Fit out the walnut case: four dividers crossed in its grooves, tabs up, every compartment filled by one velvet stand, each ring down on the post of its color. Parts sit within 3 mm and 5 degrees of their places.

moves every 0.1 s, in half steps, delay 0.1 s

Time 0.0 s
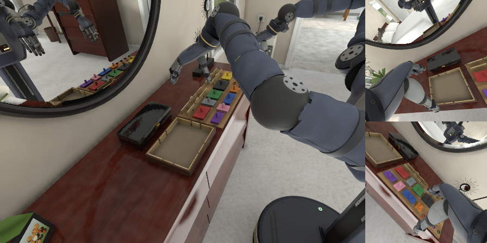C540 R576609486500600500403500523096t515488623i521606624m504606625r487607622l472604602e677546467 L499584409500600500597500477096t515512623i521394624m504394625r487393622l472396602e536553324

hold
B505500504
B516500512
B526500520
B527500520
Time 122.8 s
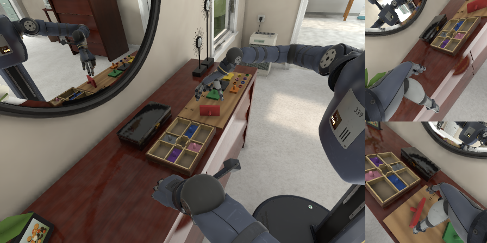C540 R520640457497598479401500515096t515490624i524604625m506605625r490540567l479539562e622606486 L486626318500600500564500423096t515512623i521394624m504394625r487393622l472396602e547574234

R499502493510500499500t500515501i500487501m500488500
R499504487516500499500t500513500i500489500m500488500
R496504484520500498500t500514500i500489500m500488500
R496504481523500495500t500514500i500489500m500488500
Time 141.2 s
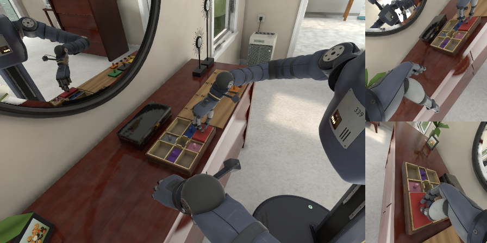C540 R508652418497600497411496455006t515536624i524557625m506557625r489543556l478542551e595619476 L486625318500600500564500423096t515512623i521394624m504394625r487393622l472396602e547574234

R494526500500500492500
R497524500
R499516499
R500508500
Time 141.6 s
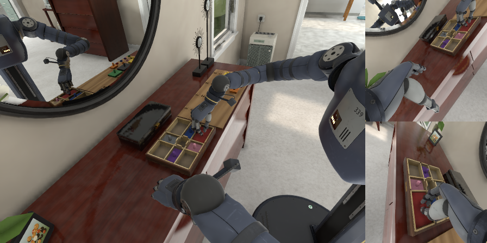C540 R507657417501600497411500455006t515536624i524557625m506557625r489543556l478542551e594621474 L486626318500600500564500423096t515512623i521394624m504394625r487393622l472396602e547574234

hold
Rt502510496
hold
Rt502508498i499495499m500497499
Rt500503500i500498500m500499500
Rt500499500i500501500m500501500
R500498500t500498500i500502500m500502500
R500494500t500501500i500500499m500499500
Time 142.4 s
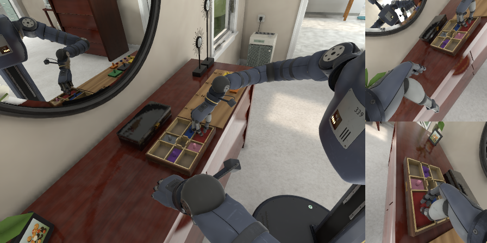C540 R507657417501600497410499455009t515535624i524558626m507558625r489543556l478542551e594621474 L486626318500600500564500423096t515512623i521394624m504394625r487393622l472396602e547574234

R500482500t499500500i500501500m500501500
R503468503t500495500i500506500m500506500r500500501l500500501
R509456522500506500500t500493500i500508500m500508500r500499504l501498503
R515452546500516500500t500495500i500505500m500505500l501497504
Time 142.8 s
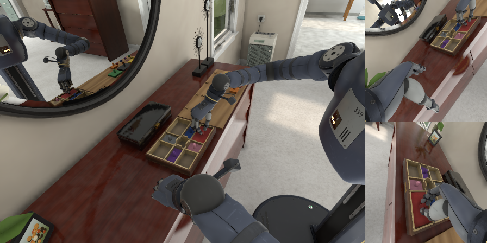C540 R508652418501600497410499456016t515532624i524562626m507562625r490542556l478542552e594618476 L486626318500600500564500423096t515512623i521394624m504394625r487393622l472396602e547574234

R522466576500524500500t500498500m500501500r500498506l500499504e547462535
R527486593500530500500i500499500r500500504l500500503e564458539
R529498601501534499500r500500503l500500503
R532500602501534499500r500500502
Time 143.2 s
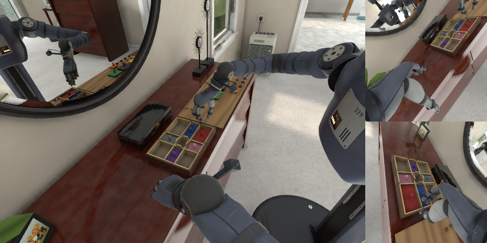C540 R513646435500600497403500474022t515529625i524565626m507565625r490541563l478540557e606610484 L486626318500600500564500423096t515512623i521394624m504394625r487393622l472396602e547574234

R531502603501534499500r500500502
R531504603501534501500r500500502l501500501
R531504603501534501500l501500501
R531504603501534499500r500499501
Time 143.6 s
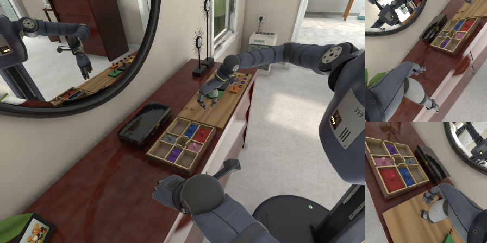C540 R519647458499600498400499500022t515528625i524565626m507565625r490541565l478539559e621599488 L486626318500600500564500423096t515512623i521394624m504394625r487393622l472396602e547574234

R532504602501534499500l500500501
R531504603501534499500
R531502603501534499500
R529502599501532499500
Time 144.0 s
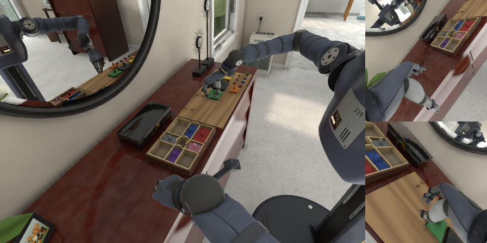C540 R526648480500600498403500525022t515528625i524565626m507565625r490540566l478539560e629588489 L486626318500600500564500423096t515512623i521394624m504394625r487393622l472396602e547574234

R527504587501530501500
R522504573501524501500
R517502553501518499500
R512500533501512499500
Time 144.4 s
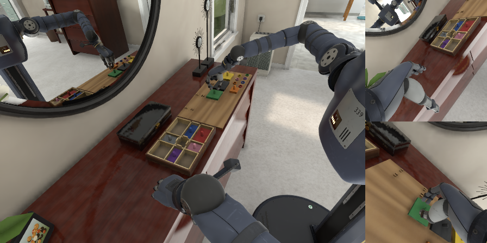C540 R531648498499600499410500544022t515528625i524565626m507565625r490540566l478539560e632582489 L486626318500600500564500423096t515512623i521394624m504394625r487393622l472396602e547574234

R505500517
R503500506500502500500
R500500500
hold
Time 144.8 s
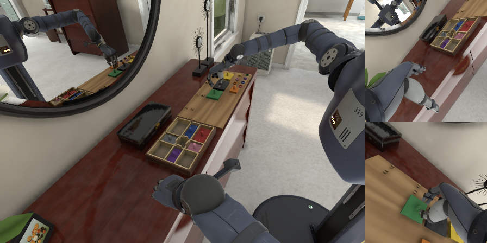C540 R532648501500600499412500548022t515528625i524565626m507565625r490540566l478539560e633581489 L486626318500600500564500423096t515512623i521394624m504394625r487393622l472396602e547574234

hold
hold
R497518500
R496536498501500499500
R496542498
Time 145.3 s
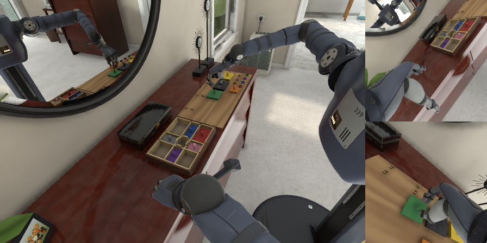C540 R532651501500600499412500548022t515528625i524565626m507565625r490540566l478539560e632584489 L486625318500600500564500423096t515512623i521394624m504394625r487393622l472396602e547574234

R497534500
R500518500
hold
hold
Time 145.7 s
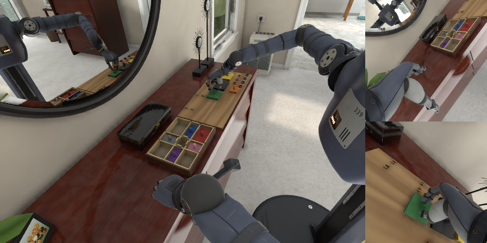C540 R531657501500600500412500548022t515528625i524565626m507565625r490540566l478539560e631586489 L486626318500600500564500423096t515512623i521394624m504394625r487393622l472396602e547574234

R500500500t500505500i500495500m500496500
Ri500494500
Rt500505500i500494500m500495500
Rt500505500i500494500m500495500
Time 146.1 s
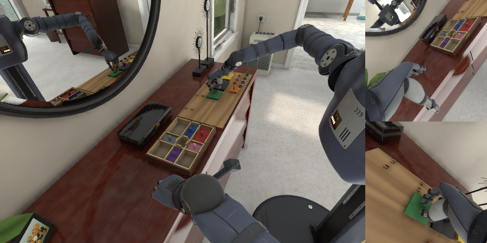C540 R531657501500600500412500548012t515533625i524559626m507561625r490540566l478539560e631586489 L486626318500600500564500423096t515512623i521394624m504394625r487393622l472396602e547574234

Rt500505500i500494500m500495500
Rt500500499i499493499m500495500
Rt501504498i499497498m500499499
Rt501510497i499497498m499498498r500500498l501500498
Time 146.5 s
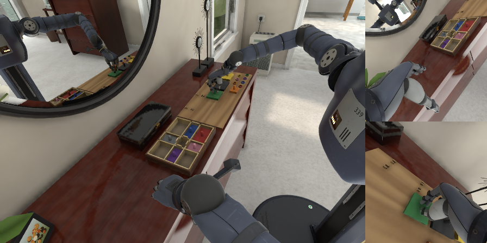C540 R531657501500600500412500548008t514533625i524554626m507557625r490540566l478539560e631586489 L486626318500600500564500423096t515512623i521394624m504394625r487393622l472396602e547574234

Rt502515496i499497498m499498498r500500497
Rt501510498i499496499l501500497
Rt501507498r500500497
Ri498494498r500500497l501500498
Rr500500497l500500498
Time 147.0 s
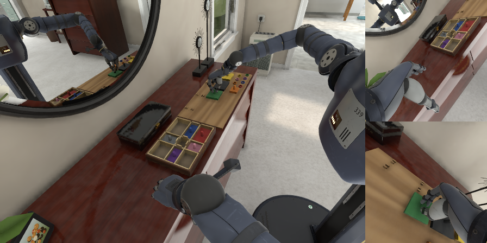C540 R531657501500600500412500548006t515536624i524556626m506558625r490540561l479540556e631586489 L486626318500600500564500423096t515512623i521394624m504394625r487393622l472396602e547574234

hold
Rt501508498i499495499r500501497l500500498
R500496500
R500486500r500501498l500501498
R499472499
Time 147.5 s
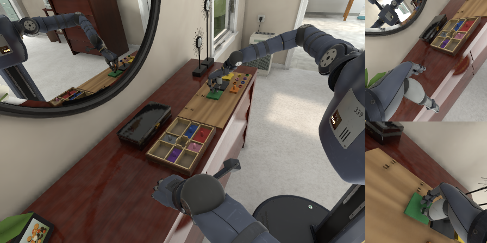C540 R531656501500600500412500548006t514536624i524556626m506558625r490541558l479540553e631586489 L486626318500600500564500423096t515512623i521394624m504394625r487393622l472396602e547574234

R495452491
R488438478i499495498r500501499l500501499
R470446454
R451466428
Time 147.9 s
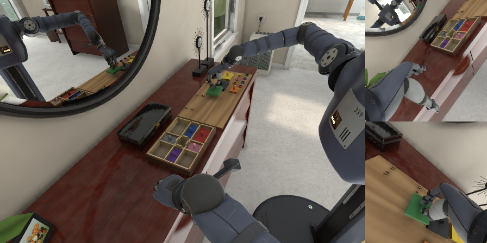C540 R529645498500600500412500548006t514536624i524555626m506558625r490541557l478541552e630586490 L486625318500600500564500423096t515512623i521394624m504394625r487393622l472396602e547574235

R439486412501500499500t502509497r500501499e431578494
R437496406t502508497e418580486
R435500405500500497500e412576479
R438502405
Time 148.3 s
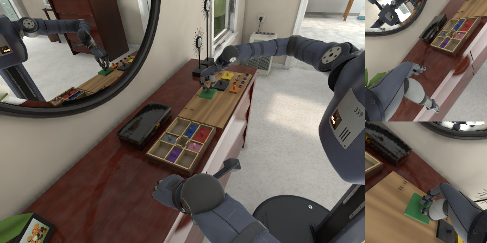C540 R517643479501600500412501548006t514536624i524556626m506558625r490542556l478541551e614603487 L486626318500600500564500423096t515512623i521394624m504394625r487393622l472396602e547574235

R435502405t501508498
R435502405501498499500
R437502406
R438502405
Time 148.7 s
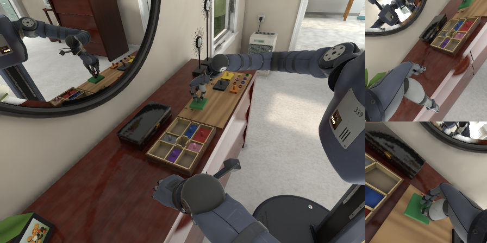C540 R503643458503600501412502547006t514536624i524555626m506558625r490542556l478541551e593614478 L486626318500600500564500423096t515512623i521394624m504394625r487393622l472396602e547574235

R438504405
R437502403501500499500
R437502403500500497500e413504434
R435502405
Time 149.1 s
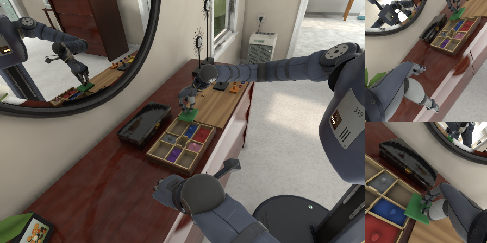C540 R489644437504600501412503547006t514536624i524555626m506558625r490542556l478541551e573618464 L486625318500600500564500423096t515512623i521394624m504394625r487393622l472396602e547574235

R437502406
R438502405500500500500t502509498
R438502405501500499500t502510497i498494498m500496499
R438502407t502511496i498493497m500496498
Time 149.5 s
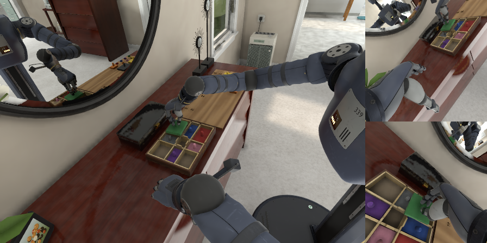C540 R475644417505600501412504547006t514536624i524555626m506558625r490542556l478541551e558617446 L486626318500600500564500423096t515512623i521394624m504394625r487393622l472396602e547574235

R445500418m500495498r499501499
R454500431
R466500449t502511497i499494498l500500499
R478500468500502500500
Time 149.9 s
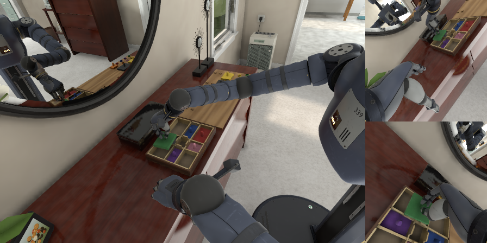C540 R464645400506600502412504547006t514536624i524555625m506557625r490543556l478542551e549613430 L486626318500600500564500423096t515512623i521394624m504394625r487393622l472396602e547574234

R491502484t502509497i499495498m500497498
Rt502507498m500497499
Rr500500501
Rl501500501
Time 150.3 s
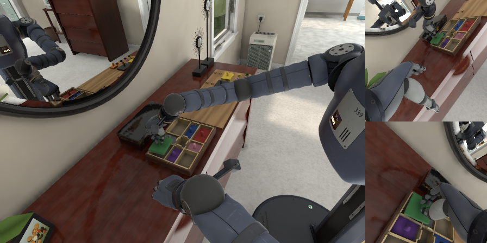C540 R462645397506600502412505548006t514536624i524555625m506558625r489543555l478541551e548612428 L486626318500600500564500423096t515512623i521394624m504394625r487393622l472396602e547574235

Rt501508498
R500502500501506504500
R501508501503510506500e501502501
R503512500503508503500
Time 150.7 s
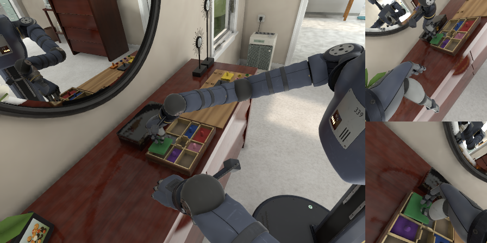C540 R462645397504600502414502550006t514536624i524555625m506558625r490543557l478541551e548613428 L486626318500600500564500423096t515512623i521394624m504394625r487393622l472396602e547574234

R501512501
R500514500
R500512500
R496510498
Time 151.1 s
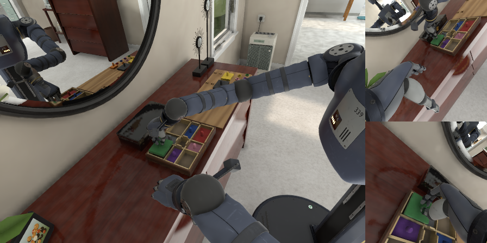C540 R462648397504600503415501553006t514536624i524555625m506558625r490543557l478541551e548614427 L486626318500600500564500423096t515512623i521394624m504394625r487393622l472396602e547574234

R494510497
R499512499500500506500
R504516502500500508500
R506522503497500508500
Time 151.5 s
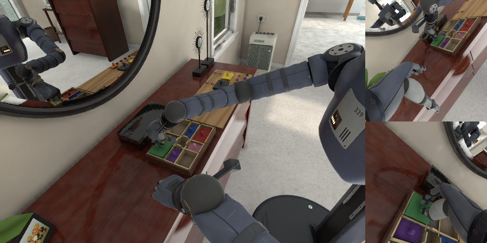C540 R462651397501600503415499553006t514536624i524555625m506558625r490543557l478541551e549616428 L486626318500600500564500423096t515512623i521394624m504394625r487393622l472396602e547574234

R504526502498500507500
R504524502
R503518500
hold
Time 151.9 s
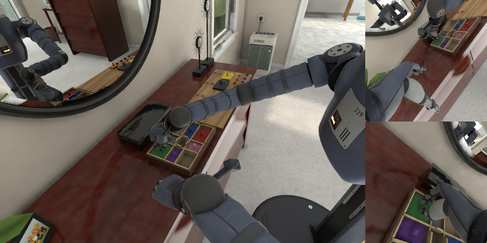C540 R462656397497600502415497553006t514536624i524555625m506558625r490543557l478541551e551619429 L486626318500600500564500423096t515512623i521394624m504394625r487393622l472396602e547574234

R500502500
hold
hold
Rt501504499i499498499m500498499
R500498500t501500500i500500501m500499500
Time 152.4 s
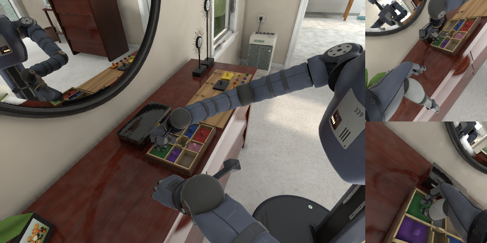C540 R462657397497600502415497553006t514536624i524555625m506558625r490543557l478541551e551619429 L486626318500600500564500423096t515512623i521394624m504394625r487393622l472396602e547574234

R500496500t500498500i500501500m500502500
R500492500t500499500m500501500
R500480500t500499500i500501499m500502500
R504468504t500498500i500503500m500503500
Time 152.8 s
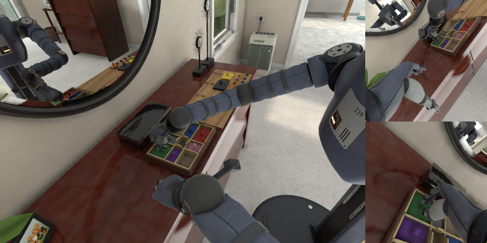C540 R462655397497600502415497553010t514534625i524557625m506559625r490543557l478541551e551618429 L486626318500600500564500423096t515512623i521394624m504394625r487393622l472396602e547574234

R519458520t500495500i500509500m500507500r500498503l500499501
R537454539i500507500m500505500r500499504l501497503
R556468563499498499500t501497500m500502500r500500504l501498505e534502578
R567486577r500500504e549508591
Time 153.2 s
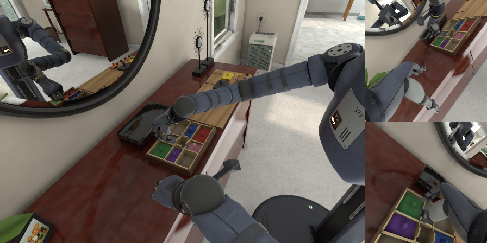C540 R469646405497600502415496552021t514529625i524564625m506565625r490542560l479539555e555618439 L486626318500600500564500423096t515512623i521394624m504394625r487393622l472396602e547574234

R574498584r500500503l500500503
R575502583
R575504583r500500502l500500502
R575504583499498499500
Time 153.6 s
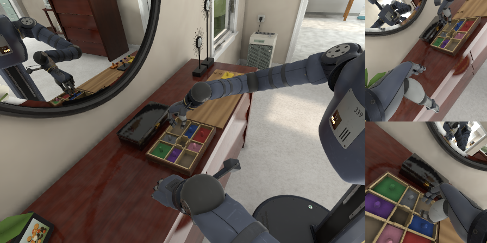C540 R485646423497600502415497552021t515529625i524565625m506565625r490542564l478539558e569621458 L486626318500600500564500423096t515512623i521394624m504394625r487393622l472396602e547574234

R574502584l501500502
R572502583r500499501e585486571
R574502582500498497500e588476568
R574502582e594470562
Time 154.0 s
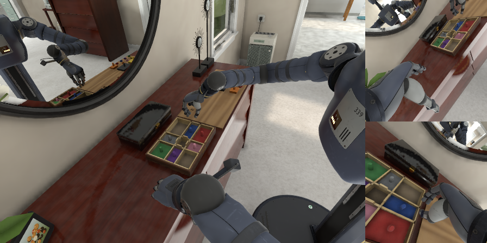C540 R501646441498600501414497551021t515529625i524565625m506565625r490541565l479539560e588618473 L486626318500600500564500423096t515512623i521394624m504394625r487393622l472396602e547574234

R574502582r500499501e599462558
R574502582499500499500
R574502582
R572502583499498499500
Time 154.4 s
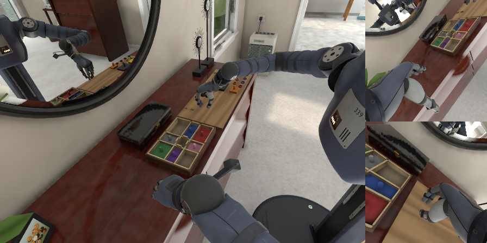C540 R517647458498600501414498550021t515529625i524565625m506565625r490540566l479539560e610608485 L486626318500600500564500423096t515512623i521394624m504394625r487393622l472396602e547574234

R572502583
R574502582
R574502582499500499500
R574502582
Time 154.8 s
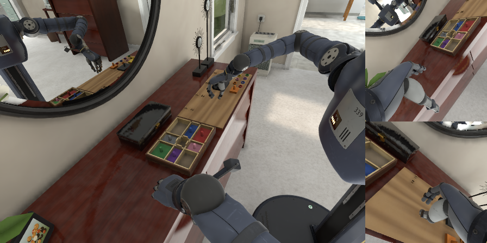C540 R533648476499600500413499549021t515529625i524565625m506565625r490540566l479539560e631585489 L486625318500600500564500423096t515512623i521394624m504394625r487393622l472396602e547574234

R572502583499498499500
R572500583
R574500582
R572502580e528430474
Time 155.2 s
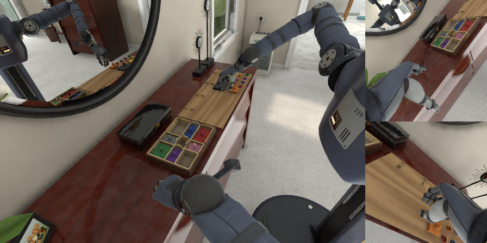C540 R549648494499600500413500549021t515529625i524565625m506565625r490540566l479539560e641560485 L486626318500600500564500423096t515512623i521394624m504394625r487393622l472396602e547574234

R564502571
R552502558500498500500
R538502544
R525500529
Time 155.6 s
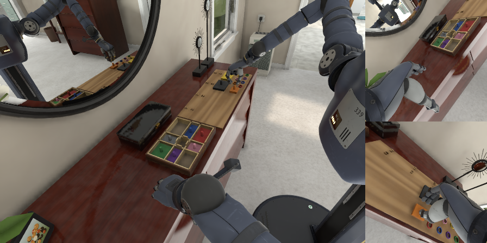C540 R561648507499600499412500548021t515529625i524565625m506565625r490540566l479539560e643550481 L486625318500600500564500423096t515512623i521394624m504394625r487393622l472396602e547574234

R512500516
hold
R500500500
hold
hold
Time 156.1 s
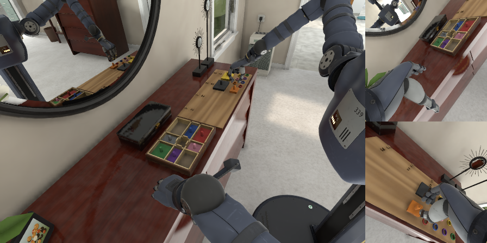C540 R562648509499600500412500548021t515529625i524565625m506565625r490540566l479539560e642548480 L486626318500600500564500423096t515512623i521394624m504394625r487393622l472396602e547574234

hold
R499518496501502499500
R496536496
R496540498
R499532501
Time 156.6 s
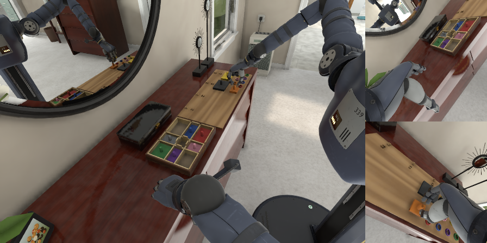C540 R562654509500600500413500549021t515529625i524565625m506565625r490540566l479539560e643555483 L486625318500600500564500423096t515512623i521394624m504394625r487393622l472396602e547574234

R500518500
hold
R501500499
Rt500505500i499496500m500496500
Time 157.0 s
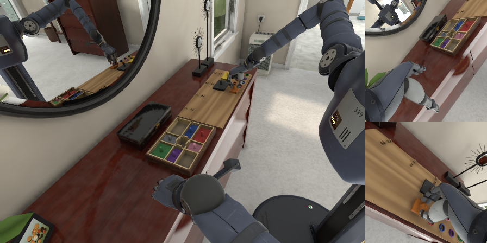C540 R561657508500600500413500549021t515529625i524565625m506565625r490540566l479539560e643557484 L486626318500600500564500423096t515512623i521394624m504394625r487393622l472396602e547574234

Rt500506500i499495500m500495500
Ri500495500m500495500
Rt500505500i500495500m500495500
Rt500505500i500495500m500495500
